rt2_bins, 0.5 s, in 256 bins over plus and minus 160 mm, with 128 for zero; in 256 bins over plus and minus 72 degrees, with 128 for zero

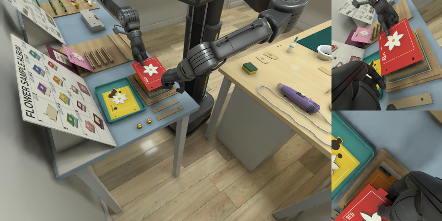R 454 107 885, 24 92 -29, -7 -29 -96, 0, tips 13 36 104, 19 44 105, 6 44 105, -8 36 47, -18 35 43. L 485 323 902, 0 0 -100, -22 97 0, 17, tips 14 -18 91, 14 -60 91, 6 -37 62, -8 -34 56, -18 -33 50. Base. Camera 845 656 1368, -45 -46 -77, -72 69 1

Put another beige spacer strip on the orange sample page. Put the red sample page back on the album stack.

0 129 129 120 128 128 128 255 128 128 128 128 128 128 128 128 128 128 128 128 128 128 128 128 128 128 128 128 128 201 128 128 128 128 128 128 128 128 128 128 128 128 128 128 128 128 128 128
